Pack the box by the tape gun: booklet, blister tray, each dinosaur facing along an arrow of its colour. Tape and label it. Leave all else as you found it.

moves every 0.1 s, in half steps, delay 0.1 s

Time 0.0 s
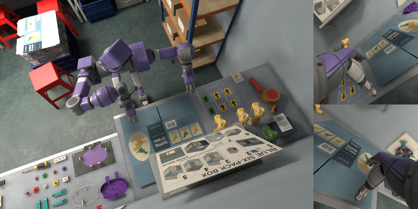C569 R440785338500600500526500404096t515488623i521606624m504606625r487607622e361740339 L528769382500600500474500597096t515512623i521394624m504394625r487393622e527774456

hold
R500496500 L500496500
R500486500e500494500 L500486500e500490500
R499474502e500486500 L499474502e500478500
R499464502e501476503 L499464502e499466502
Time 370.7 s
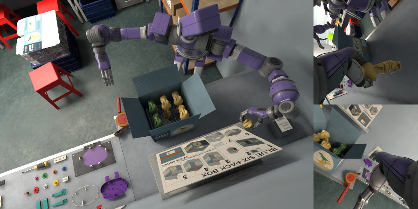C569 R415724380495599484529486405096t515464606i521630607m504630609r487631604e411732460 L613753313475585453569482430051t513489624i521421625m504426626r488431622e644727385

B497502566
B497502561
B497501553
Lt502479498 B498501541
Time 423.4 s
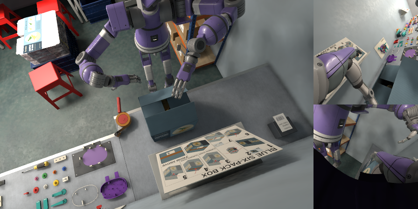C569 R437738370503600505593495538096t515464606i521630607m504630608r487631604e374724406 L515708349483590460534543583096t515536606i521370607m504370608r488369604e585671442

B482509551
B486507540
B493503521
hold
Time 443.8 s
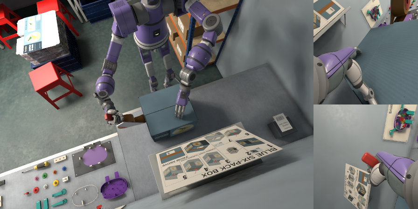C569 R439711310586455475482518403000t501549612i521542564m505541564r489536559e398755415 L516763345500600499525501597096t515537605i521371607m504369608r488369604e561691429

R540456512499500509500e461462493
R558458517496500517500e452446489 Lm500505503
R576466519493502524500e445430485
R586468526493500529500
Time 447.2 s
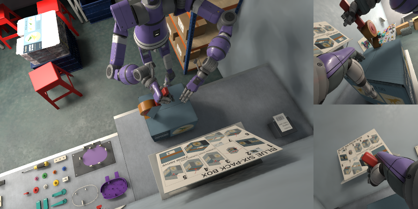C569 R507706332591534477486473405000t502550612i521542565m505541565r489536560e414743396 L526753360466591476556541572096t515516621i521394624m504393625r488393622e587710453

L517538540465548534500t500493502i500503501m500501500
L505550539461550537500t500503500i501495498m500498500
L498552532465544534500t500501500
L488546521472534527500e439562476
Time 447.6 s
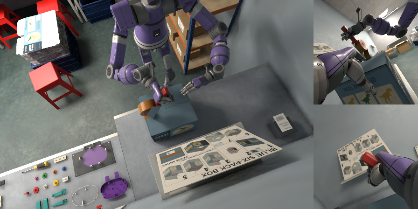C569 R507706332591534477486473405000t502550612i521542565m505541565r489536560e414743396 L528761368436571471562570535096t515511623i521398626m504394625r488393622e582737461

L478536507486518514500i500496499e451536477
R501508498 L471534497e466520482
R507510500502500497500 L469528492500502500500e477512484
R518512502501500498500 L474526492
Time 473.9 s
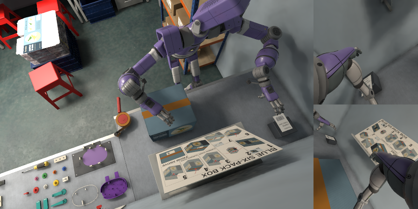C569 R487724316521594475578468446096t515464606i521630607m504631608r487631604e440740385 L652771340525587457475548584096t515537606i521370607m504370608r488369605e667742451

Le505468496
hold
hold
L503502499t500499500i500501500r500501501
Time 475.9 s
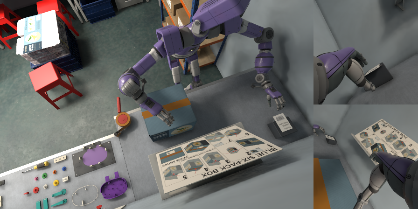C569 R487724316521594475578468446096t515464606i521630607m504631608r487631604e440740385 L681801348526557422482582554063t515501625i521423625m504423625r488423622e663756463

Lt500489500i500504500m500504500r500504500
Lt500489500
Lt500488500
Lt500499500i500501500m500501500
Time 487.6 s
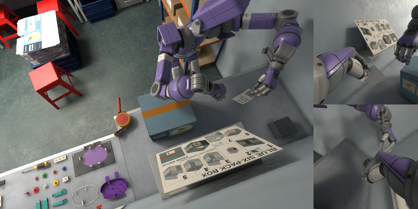C569 R558723340509599487597495523000t515541624i521551626m504550625r487551622e488730355 L606715341452583471512539591000t515458624i521447625m504446625r487452620e664704443

R380506475494504501500e389494537 L423526489477532502500
R376508473496504499500 L411526486477532502500
R383510470496502499500 L403524483478530500500
R382514467496502502500 L392524478481528499500
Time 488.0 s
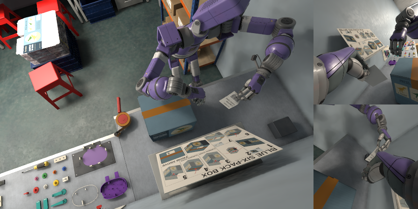C569 R532724335509598482598495520000t515541624i521551626m504550625r487551622e466731362 L588720339445578470532553578000t515458624i521447625m504446625r487452620e663710435

R380514468496502502500 L383522477483526501500e458518422
R380514468496504502500 L377522478483526501500e449522418
R380514468496504502500 L377522478483526501500e442536418
R391514468496502502500 L383518477483524501500e433542420
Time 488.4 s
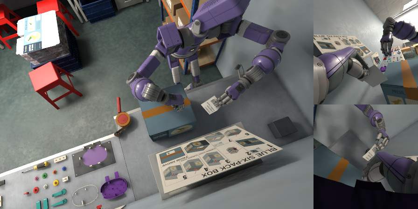C569 R506727328508597479598496518000t515541624i521551626m504550625r487551622e452732371 L562725334439574472547563562000t515458624i521447625m504446625r487452620e654716418

R396516469496502502500e462486535 L379516477483526501500e422546422
R406516471496502502500e467480531 L380510478483524501500e415546429
R410514473496502502500 L377506478483522501500e403544433
R419516477496502502500 L380508478484522502500e395542442
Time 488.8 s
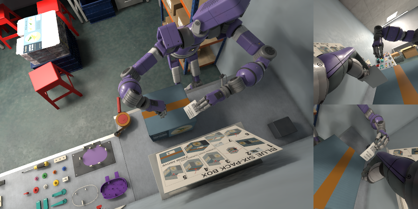C569 R483731321507597476598497517000t515541624i521551626m504550625r487551622e443729379 L535728329434570474557570543000t515458624i521447625m504446625r487452620e637725401

R423516478495502504500 L380504478484522502500
R431514478496502502500 L390504482486520500500
R436512481496502502500 L400504484487518498500e396508472
R454510486 L427502487488512499500e426488482
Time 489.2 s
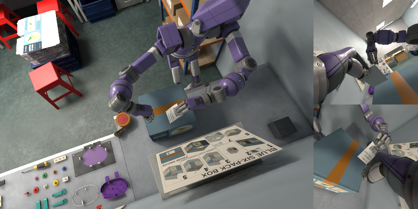C569 R467734316506596473599499516000t515541624i521551626m504550625r487551622e441727381 L509729325430568479563573526000t515458624i521447625m504446625r487452620e613734390

R469506492 L452500492493508500500e451488491
R488502497 L479500496e476494496
hold
hold
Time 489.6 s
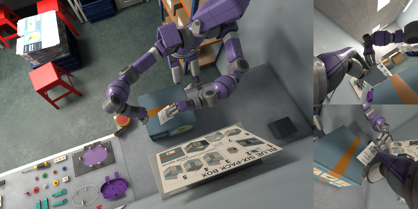C569 R461735314505596473599500516000t515541624i521551626m504550625r487551622e442727380 L500729323429567479564574519000t515458624i521447625m504446625r487452620e600732387

hold
R503502499 L500508500500498500500
R506504499 L497516501500496500500e506500502
R509508501502500501500 L494524501497494501500e509498501
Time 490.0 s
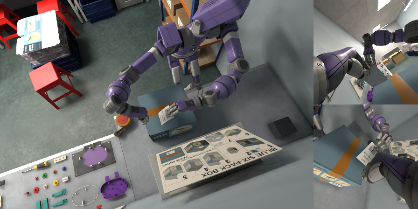C569 R462735314505596472599500516000t515541624i521551626m504550625r487551622e442727380 L500730323429567479564574520000t515458624i521447625m504446625r487452620e601732387

R512512503 L493530500497494501500e509500501
R513514502503500499500 L496534499500494500500e507504500
R513514502504500501500 L497532501500494500500e509508501
R512512503 L505530503
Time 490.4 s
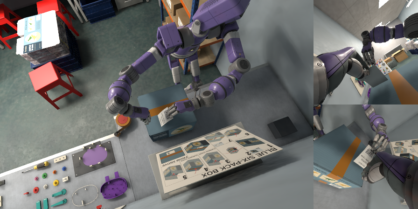C569 R464738315504597474599500516000t515541624i521551626m504550625r487551622e441728381 L499736323430567475563575522000t515458624i521447625m504446625r487452620e602732387

R512510503 L513530506
R511508502 L518526505
R512510503 L520528506
R511512505 L520528506
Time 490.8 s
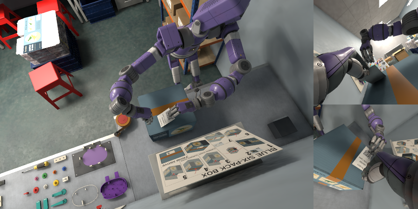C569 R467740315504597475599500516000t515541624i521551626m504550625r487551622e441729382 L502743324430566474563575523000t515458624i521447625m504446625r487452620e606736388

R512510503 L517526507
R511510502 L514524504
R511510505 L511524502
R511510505 L508520503
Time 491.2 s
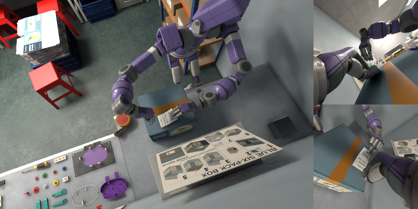C569 R469743316504597475599500516000t515541624i521551626m504550625r487551622e439730384 L505749325430567474563575523000t515458624i521447625m504446625r487452620e609741390

R511508502 L506516502
R508506503 L504510501
R506506502 L504506501
R504504501 L503504499
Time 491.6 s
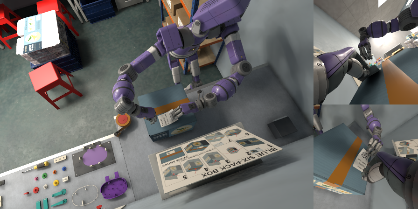C569 R471744317504597475599500516000t515541624i521551626m504550625r487551622e438730385 L507752326430567474563575522000t515458624i521447625m504446625r487452620e610744391

hold
hold
L500500500
Lt502491497i499509496
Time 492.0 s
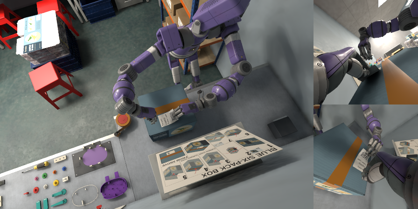C569 R472745317504597475599500516000t515541624i521551626m504550625r487551622e438730385 L507752326430567474563575522000t515458624i521447625m504446625r487452620e610745391

hold
R502500501
R508502503504500501500
R517506504509500501500
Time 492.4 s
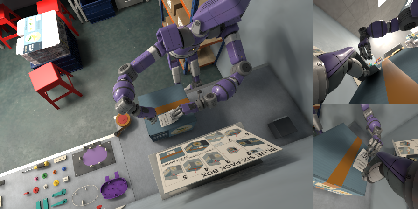C569 R472745317504597475599500516000t515541624i521551626m504550625r487551622e438730385 L507752326430567474563575522000t515458624i521448625m504447625r487452620e610745391

R530510506513500502500
R542512509518500502500
R544514510519500503500
R541518511519500503500
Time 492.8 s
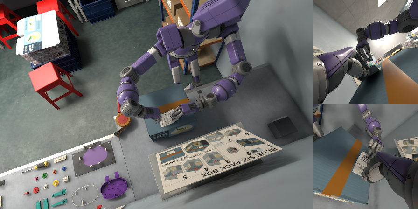C569 R479747319502599486599500516000t515541624i521551626m504550625r487551622e441732382 L507752326430567474563575523000t515458624i521448625m504447625r487452620e610745391

R533524508518500502500
R524526504513500502500
R515528503513500502500
R511526502511500502500
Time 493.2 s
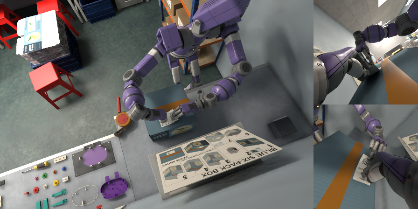C569 R486752321500600498599500516000t515541624i521551626m504550625r487551622e445735378 L507752326430567474563575522000t515458624i521448625m504447625r487452620e610745391

R507522500
R503518499
R500514500
R500512500
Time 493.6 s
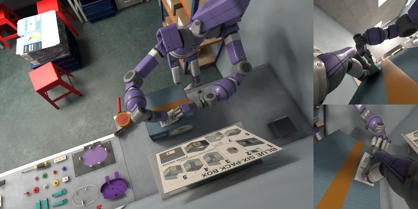C569 R487757322499600502599500516000t515541624i521551626m504550625r487551622e446737377 L507752326430567474563575522000t515458624i521448625m504447625r487452620e610745391

R500508500
Ri500498499
hold
Rt501508497i499495498m500498499
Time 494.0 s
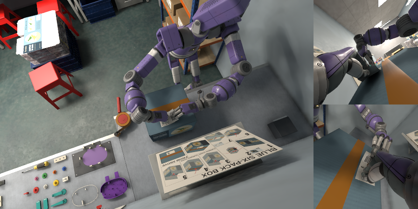C569 R487758322499600502599500516000t515541624i522551626m504550625r487551622e446737378 L507752326430567474563575523000t515458624i521448625m504447625r487452620e610745391

Rt502514495i499491497m500497498
hold
Rm500497498
Lt501490497
R499502502
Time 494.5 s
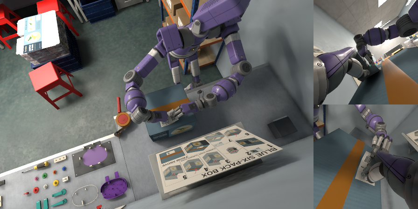C569 R487758322499600502599500516000t515543624i522550626m504549625r487551622e446737378 L507752326430567474563575523000t515458624i521448625m504447625r487452620e610745391

Rt502511496
hold
hold
hold
R500504500 Lt501495498i500504498m500502499
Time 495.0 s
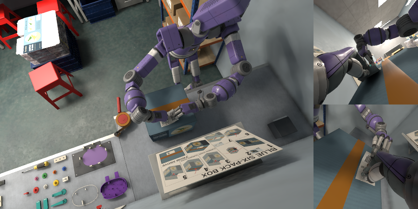C569 R487758322499600502599500516000t514543624i522550626m504549624r487551622e445737378 L507752326430567474563575523000t515458624i521448625m504447625r487452620e610745391

Lt500501500i500501500m500501500
R498508499 Li500499500m500499500r500499500
R498510499 Lt500502500i500498500m500498500r500498500
Re496494502 Lt500502500i500497500m500497500r500497500
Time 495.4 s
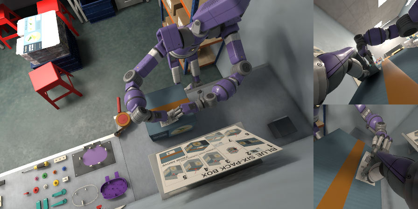C569 R487758322500600502599500516000t514543624i522550626m504549624r487551622e445737378 L507752326430567474563575522000t515460624i521447625m504446625r487451620e610745391

Rt502509497i498494497m500498499 Lt500503500i500497500m500496500r500496500
Lt500509500i500493500m500493500r500489501
Rt502512496i498492497m500497499 Lt501510500r500491501
L503502499t501509500r500491501
